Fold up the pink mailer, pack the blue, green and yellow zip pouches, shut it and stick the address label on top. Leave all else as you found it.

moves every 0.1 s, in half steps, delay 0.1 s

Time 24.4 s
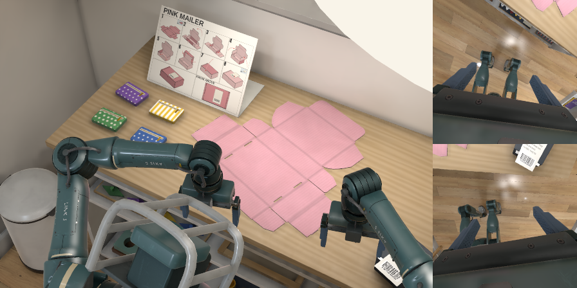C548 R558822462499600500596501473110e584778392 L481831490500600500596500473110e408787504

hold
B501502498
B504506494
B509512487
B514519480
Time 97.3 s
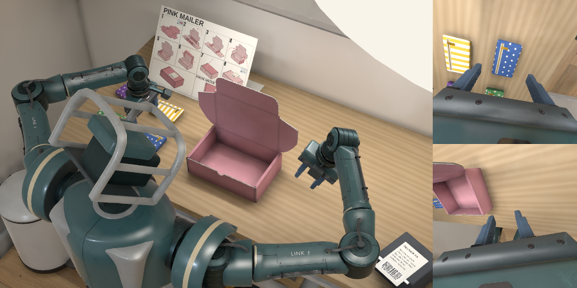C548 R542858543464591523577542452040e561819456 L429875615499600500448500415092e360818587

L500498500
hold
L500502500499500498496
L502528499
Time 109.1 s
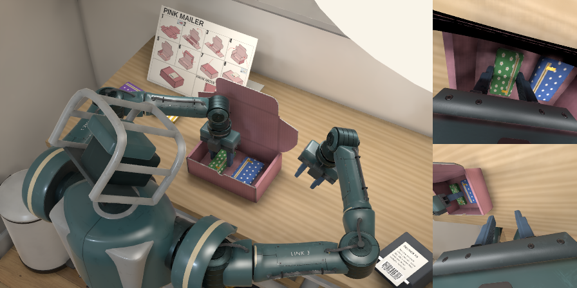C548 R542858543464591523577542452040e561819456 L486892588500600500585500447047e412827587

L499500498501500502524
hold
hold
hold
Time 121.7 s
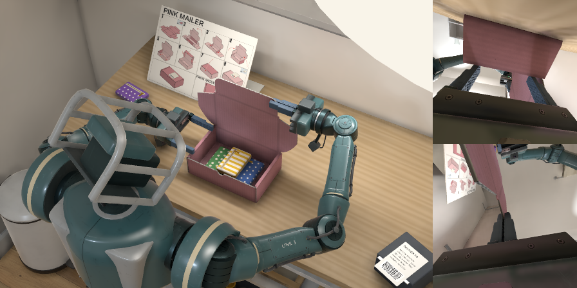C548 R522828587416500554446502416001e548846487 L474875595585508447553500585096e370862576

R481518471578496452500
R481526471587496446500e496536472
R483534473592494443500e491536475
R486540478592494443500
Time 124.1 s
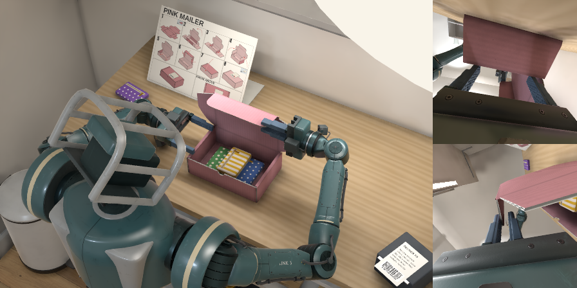C548 R516838577415500553494599491023e543860479 L474875595585508448553500585096e370862576

R545494481480500510500
R585498459471500519509
R613504458451502532500
R613512472433502544504
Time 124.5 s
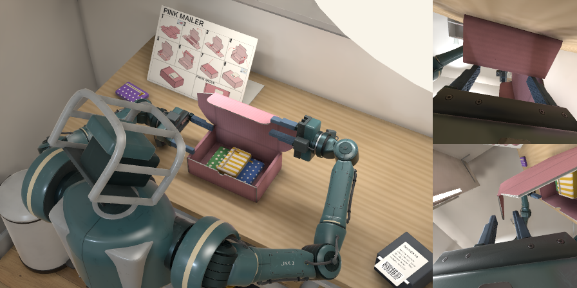C548 R531837571415500553480593469037e547856475 L474875595585508448553500585096e370862576

R594524501421510554500
R571538528416518562500e508478512
R550550551415524564500
R536556563419528562504
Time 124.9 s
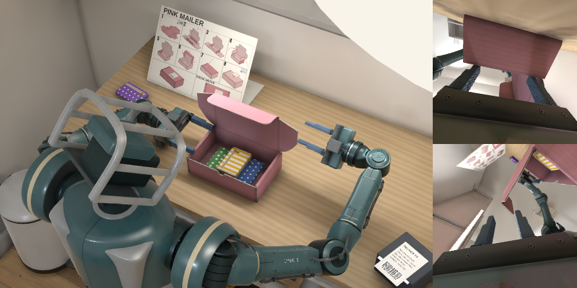C548 R546842573420497560449554434041e549851478 L474875595585508448552500585096e370862576

R501550571429520553500
R475540571445508540500
R473524551469502522500
R490510521
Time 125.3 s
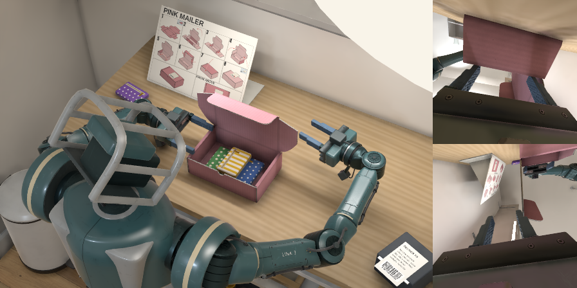C548 R545851587427500568432500427045e546851486 L474875595585508448552500585096e370862576

hold
R501502502500500500500
hold
hold
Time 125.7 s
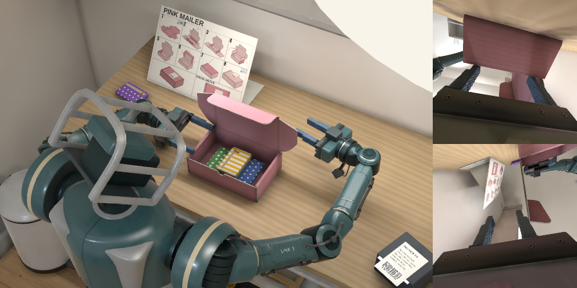C548 R545852587427500568432498427045e546851486 L474875595585508448552500585096e370862576

hold
hold
hold
R502504503
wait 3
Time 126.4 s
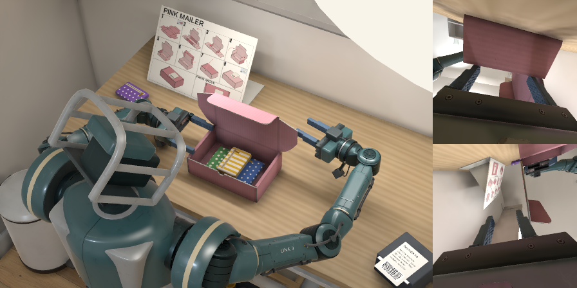C548 R545852588427500568432498427045e546851486 L474875595585508448552500585096e370862576

R486500483503496498503 L499528498
R473500465505488497500 L499530498
R465502461503476498500
R460502468502466499500
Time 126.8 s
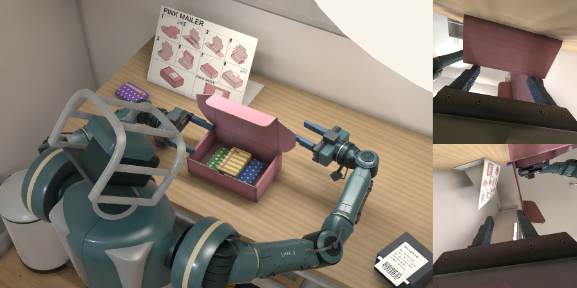C548 R541852582422500562438501422048e546853483 L474875595585507448553500585096e370862576

R454502480500472500500e496494512
R446502490e502510484
R441504505
R440504518500500500491 L501530497
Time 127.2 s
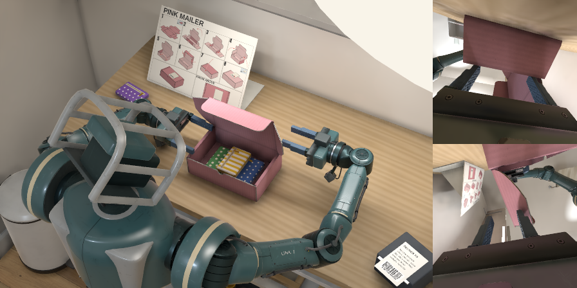C548 R530852579415500552448502415048e546854482 L473875595585507447553500585096e370862576

R445502529
R451502532500500500477
R461504532
R467504533498500501487
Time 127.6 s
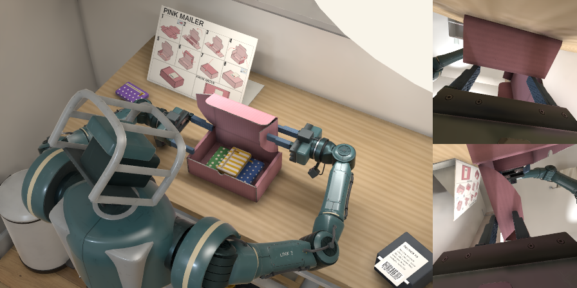C548 R521851584415500552448502415025e544856484 L473875595585507448553500585096e370862576

R474504529
R479504526500500500494
R489504519
R496502512500500500494
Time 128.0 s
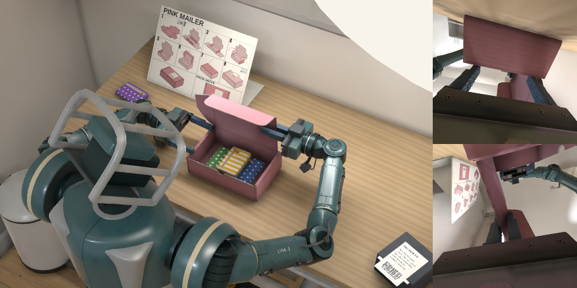C548 R516852589415500552448502415012e541856488 L474875595585507448553500585096e370862576

R502502506
R500502504
R500502504
R500502504498502501497
hold
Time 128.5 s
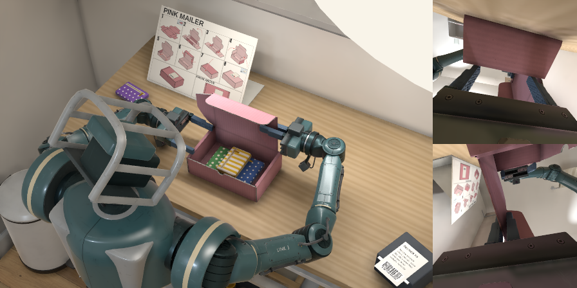C548 R517852589415500552448502415008e541856489 L474875595585507447553500585096e370862576

hold
R501506502 L501504497
R499510503 L497482499504500507484
R499510503 L477472512
L455474529503500501473
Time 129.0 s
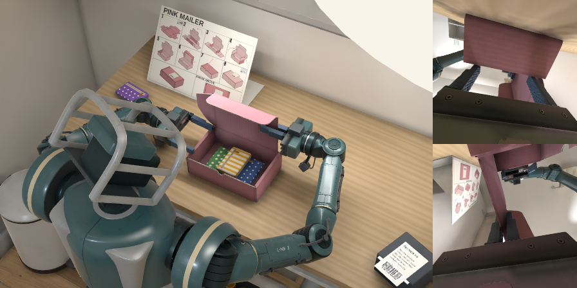C548 R517852590415499552448502415008e541856489 L473873595584510447553500585087e368860577

R501508502 L441486538
L441486541500498500476e473478503
L449480550499496498500e483478506
L463472564500490496492e501488509
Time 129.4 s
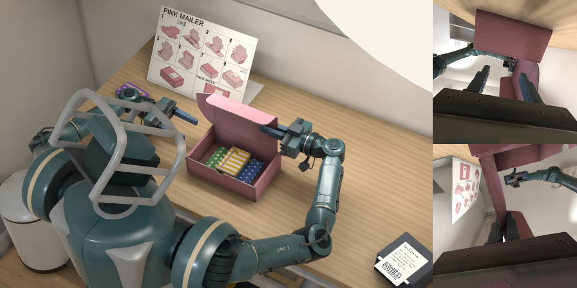C548 R517852590415499552448502415008e541856489 L460868604585510449551500586049e363856578

L496460586497482492500e526492514
L527450600496476491500e552492521
L544446605497472488500
L553448597497474488500
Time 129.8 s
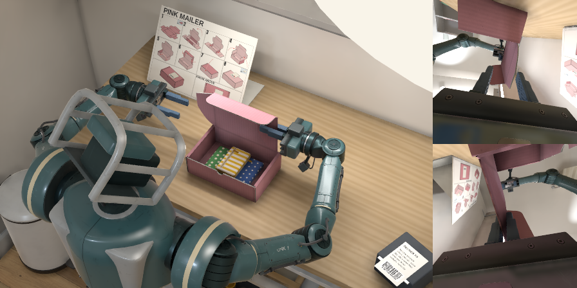C548 R517852590415499552448502415008e541856489 L462860621591505460540499592048e371854581

L574464548497488492500
L589482494498502497497
R501508502499500498500 L567496478
L527500490
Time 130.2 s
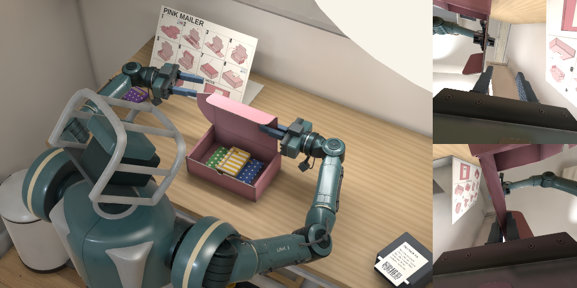C548 R517852590415499552448502415008e541856489 L478853627594499465535499594045e385852584

hold
hold
hold
hold
L489502479500518500503
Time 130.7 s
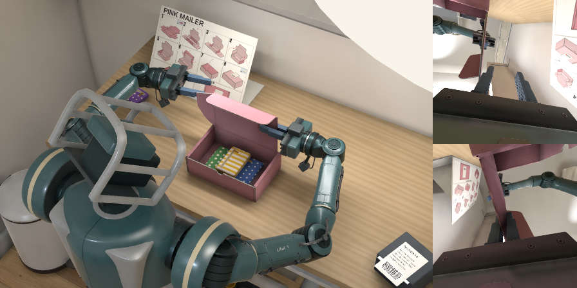C548 R517852590415499552448502415008e541856489 L478853627594500466534499594045e385852584

L481502455501534502500
L486500442501532502500
L499502439500520500500
L518502440499510498500
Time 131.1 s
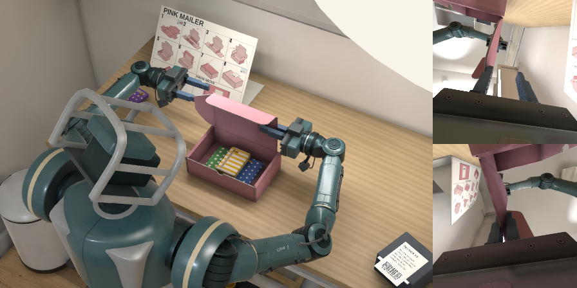C548 R516852590414499551449502414008e541856490 L475854617586500448552498586048e385852584

L539502446500504500493e492516491
R501508502 L552502455e506510494
L556500461500500500481e516508495
L555500471
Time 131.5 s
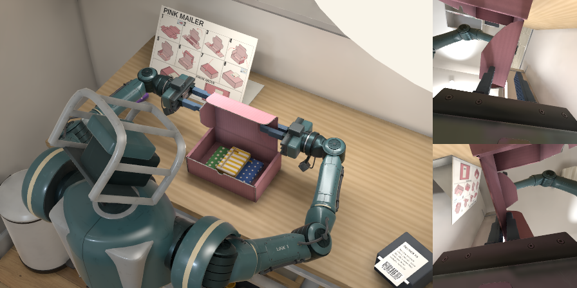C548 R517852590415499552448502415008e541856489 L482854608584500446554498584037e386855582

L550500482500498500485
L542500487
L534500490500500500495
L521500496
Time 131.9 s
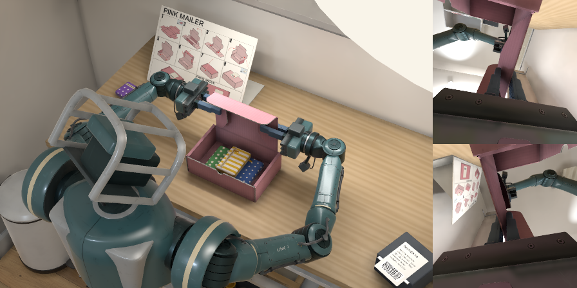C548 R517852590415499553447502415008e541856489 L491854604585500447553498585013e391855582

L510500501500500500494
L503502505500498500500
L503502508
hold
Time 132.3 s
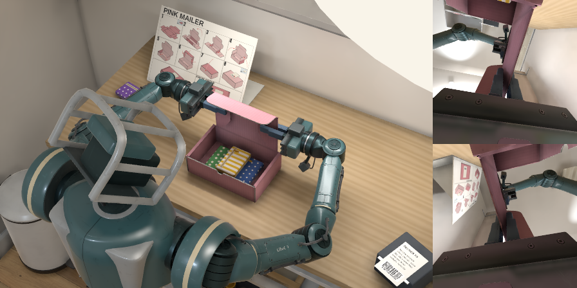C548 R517852590415499553447502415008e541856489 L493853604584500445555498584009e393855582

L503502508500496500497
hold
hold
L499502506500494500509
L492502505500494500522
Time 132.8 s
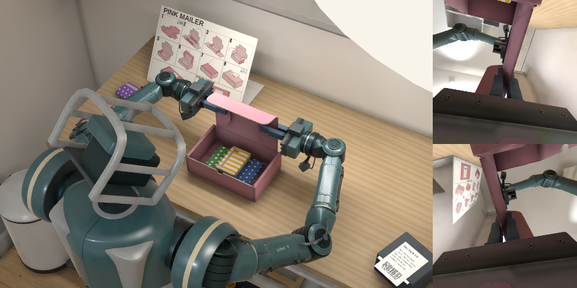C548 R517852590415499553447502415008e541856489 L493853604583500445555498583009e393854582

L484502505
L477500508500498500523
L460500519
L442500528
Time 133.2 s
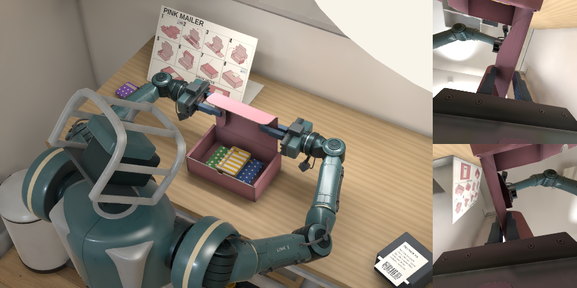C548 R517852590415499553447502415008e541856489 L488854606584500447553498584042e388855582

L431502537
R498508497501500497500 L433502536500500500517
R489510483518500488500 L448506508498500501500
R479514468539498475500 L461510473497500502524e443512489
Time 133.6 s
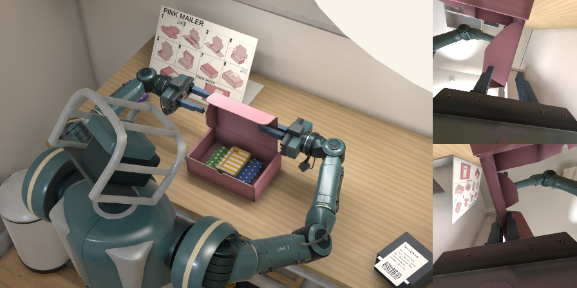C548 R517852589415499553447505415008e541857487 L476854612585500447553498585056e381855582

R474520460550498467500 L468514451495502503500e437516484
R473524458552498466500 L470514450495502503524e442516480
R476530459553498468500 L471514452e445514478
R477534460553498468500 L471512452496500500524
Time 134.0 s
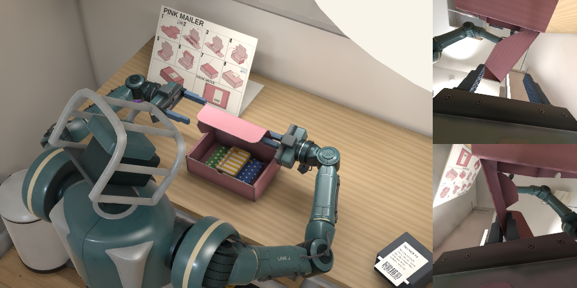C548 R511855582415500553453545424008e541864478 L469856603584501446554502584088e368858578

R479538464553498468500e492528462 L470514450494502502500e452516474
R482538469550498470500 L472514454495502503500e460520471
R489528479530498480500 L483508470e477516479
hold
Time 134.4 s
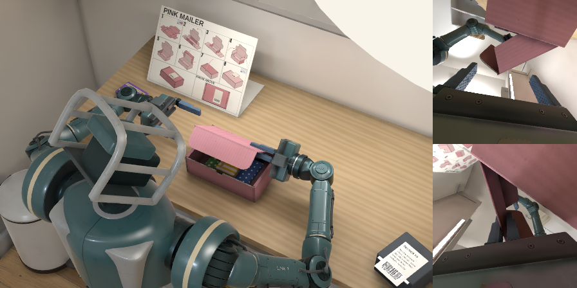C548 R507861575415500553466578447008e539869472 L463859593584500446554505584108e360861573

L500500500
hold
hold
hold
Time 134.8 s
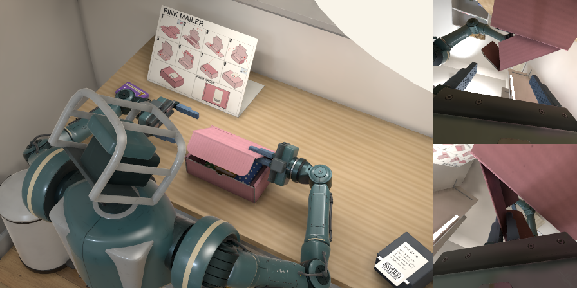C548 R507862575415500553468579448008e539869472 L463859593584500446554505584108e360861573

L519502485
L538502471
L549500461
L547500462500498500500
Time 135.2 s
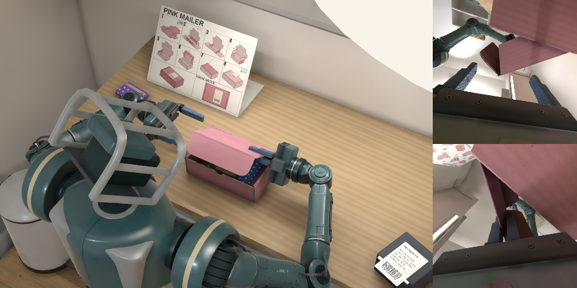C548 R507862575415500553468579448008e539869472 L469859588584500446554505584108e363863573

L547500462
R502506499500500500500 L543502467500498500483
R501506497502500499500 L530504483502498499500
R501508497503500498500 L516512499503500498471
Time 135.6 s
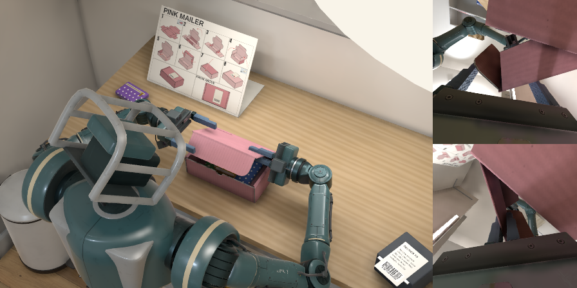C548 R507862575415500553468579449008e539869472 L477859581585500447553505585094e367865572

R500508496505500497500 L507516507503500498500
R500508496505498497500 L505516508505500497480
R498510494507498496500 L504516509512500492500
R498510494507498496500 L503514508518500488490
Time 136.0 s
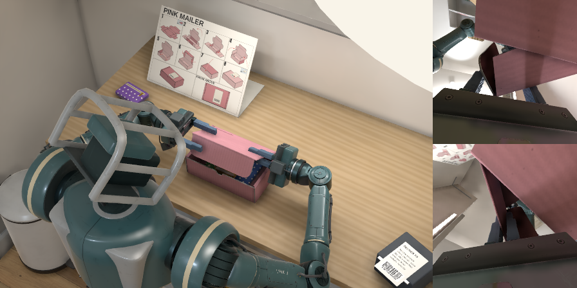C548 R507863574415500553470583452008e539870471 L479862583584500446554499584065e369867572

R498510494507498496500 L502514506517498489500
R500510496507498496500 L500510504513498494500
L502508506508498497500
hold
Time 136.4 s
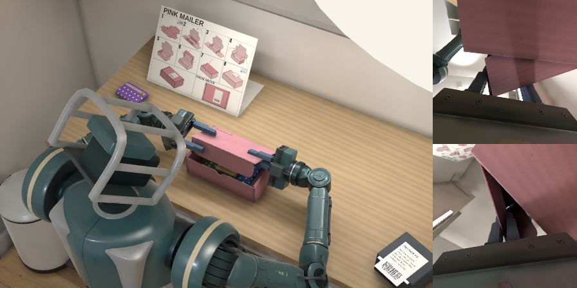C548 R507864574415500553473586456008e538870471 L479864583585500447553488584058e370868571

L502502503500500500500
L501502502
hold
R498504497500498500500 L500502500502500499500
R497508495507498496500 L500508500507500496500
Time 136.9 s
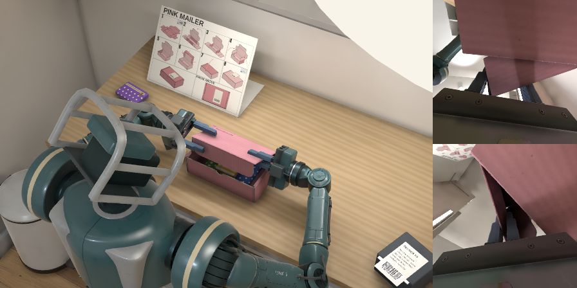C548 R507864574415500553473586457008e538871471 L479864583584500446553488584057e370868571

R496514491516498492500 L499516498512500492503
R493518490520498490500 L497520495512500492500
R493518490518496488510 L496518493508500495500
R496510493512496492500 L498510497
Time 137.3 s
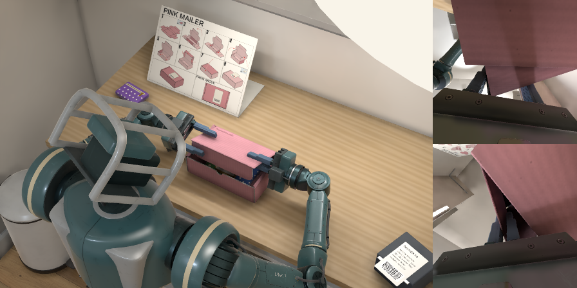C548 R506867572416500554479592466010e536873469 L478868582584500446553480582061e370870569

R504500495
R533496481500500500497
R566498462500500500500
R584500450
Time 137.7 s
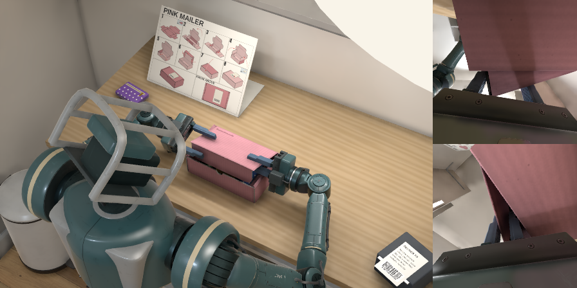C548 R512868568415500553481593469015e538872466 L478868582584500446553478582061e370870569

R580498451498500501504 L500504500498500504508
R562490460481504508500 L496514493483500511500e489494502
R545480471465508513506 L492524488471500519515
R534472475455512515500 L491530487471500519500
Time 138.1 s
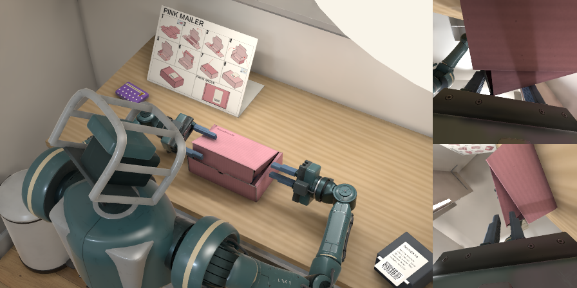C548 R525865559416503555476588459021e543867459 L478870581584500446554490584076e369869569

R532472477453512516500 L493532490482500512500
R531474475453512516500 L496526493490500507500
R533474474455512515503e531454463 L498518497
R533474474455514515500
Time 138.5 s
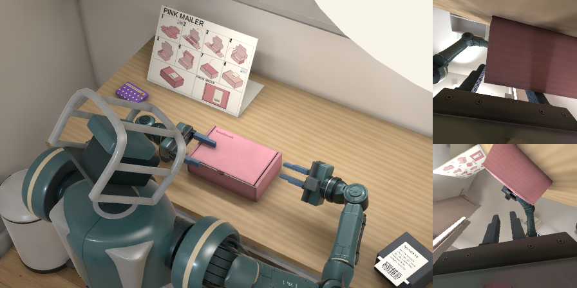C548 R531860555420511559464570438024e549859451 L477874580584500446554499584076e368870568

R534472475455512515500 L499510498
R533474474453512516500 L499510498
R532474477457512514500
R521486484472508509500
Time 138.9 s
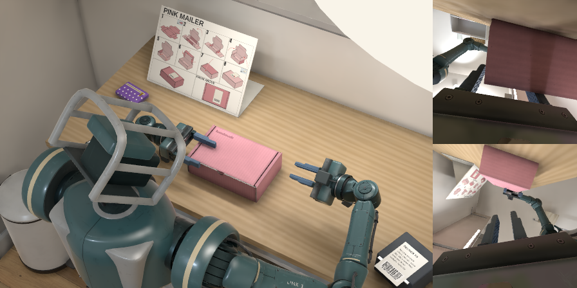C548 R538855549423522560452542423024e554850446 L477875580584500446554498584076e368870568

R508496495489502505500
R500500500
hold
R502502496502504496500 L496504500497500502510
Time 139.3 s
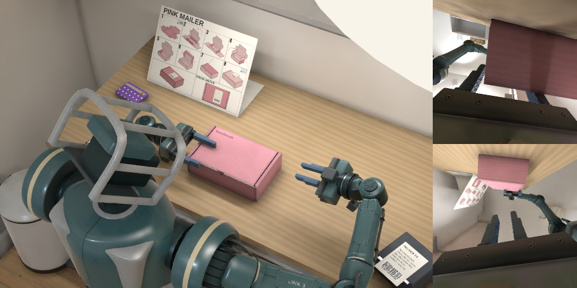C548 R540853548423524560449534421024e554849445 L477875580584500446554498584076e368870568

R520512461502518482500 L478484510
R536518427503534465500 L458460523498500501504
R538516416503538460500 L451450527510506501500
R531514427503532467500 L456462524525514503500
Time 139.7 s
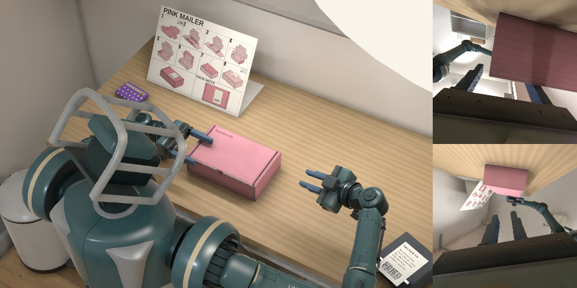C548 R544856538439534572443544431024e553836424 L471870582584501446554498584081e363867570

R526514440503526472500e485326433 L461472525531518504490
R522512453501522476500e481356460 L473480517531516504500
R522508460500518481500e477422468 L488488510527514501500
R520506468502514484500e477470468 L498496504525514503500
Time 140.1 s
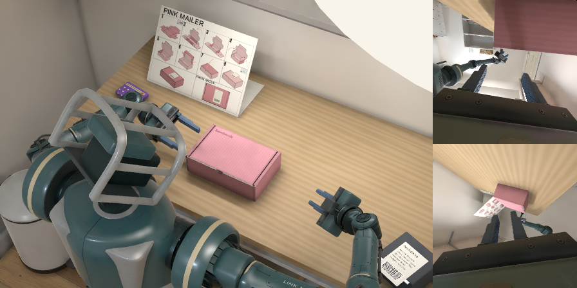C548 R549859527461544581441556442024e549809413 L464865587577515438564483575071e363860575

R516506470501512487500e478482469 L501498502524514504500
R514508470501512487500e478482474 L499498503524514504500
R514506470501514487500e476486470 L500496504525514503500
R515508469500514486500e474486471 L500496504527514501491
